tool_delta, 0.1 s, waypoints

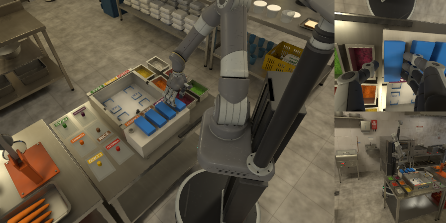R 3 967 948, -8 99 -8, -71 -11 -69, 63, tips 0 -43 176, 30 42 178, 0 43 178, -30 42 178. Base. Camera 1929, -4 75 66, 100 5 0

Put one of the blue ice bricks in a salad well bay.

R500502512501500499499t500500500i500499500m500498500r500499500 B500500500
